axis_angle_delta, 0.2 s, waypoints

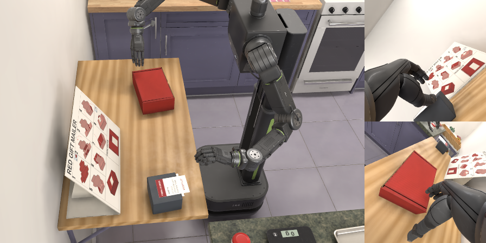R 536 -138 139, 0 -12 -99, 0 99 -12, 81, tips 12 -11 103, 18 89 104, 3 89 105, -10 90 102, -23 87 86. L 338 481 107, 88 3 -48, -48 9 -87, 34, tips 13 -16 104, 17 -62 105, 3 -62 105, -11 -63 102, -23 -64 91. Base. Camera 565 1305 1200, -12 -68 -72, -99 12 5

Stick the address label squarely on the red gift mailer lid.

right position: 0.0 0.0 0.0; thumb: 0.0 -0.1 0.0; middle: 0.0 0.0 0.0; ring: 0.0 -0.1 0.0; little: 0.0 0.1 -0.1
left position: 0.3 3.9 -1.1; rotation: -0.43 -0.49 0.76 5.9; gripper: 3.4; thumb: 0.0 0.0 0.0; index: 0.0 0.0 0.0; middle: 0.0 0.0 0.0; ring: 0.0 0.0 0.0; little: 0.0 0.0 0.0
base: 0.0 0.0 0.0
